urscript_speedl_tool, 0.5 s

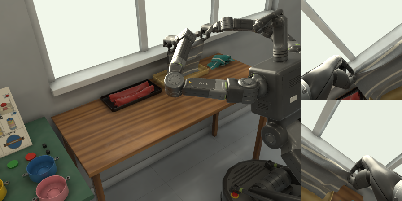R 286 692 1728, -23 91 34, -51 -41 76, 0, tips 16 39 123, 16 54 124, 6 45 63, -10 43 56, -22 42 51. L 72 692 1584, -23 91 34, 51 41 -75, 0, tips 16 -38 123, 16 -54 124, 7 -45 63, -10 -43 56, -22 -42 51. Base. Camera 937, -3 55 83, 100 6 0

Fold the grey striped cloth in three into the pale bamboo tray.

speedl(in_tool([0.000, -0.015, -0.021, 0.00, 0.00, 0.00]), a=5) # right
rq_move(255) # right
set_thumb([0.000, 0.000, 0.000]) # right
set_index([0.000, 0.000, 0.000]) # right
set_middle([0.000, 0.000, 0.000]) # right
set_ring([0.000, 0.000, 0.000]) # right
set_little([0.000, 0.000, 0.000]) # right
speedl(in_tool([0.000, 0.016, -0.020, 0.00, 0.00, 0.00]), a=5) # left
rq_move(255) # left
set_thumb([0.000, 0.000, 0.000]) # left
set_index([0.000, 0.000, 0.000]) # left
set_middle([0.000, 0.000, 0.000]) # left
set_ring([0.000, 0.000, 0.000]) # left
set_little([0.000, 0.000, 0.000]) # left
set_base([0.000, 0.000, 0.000])
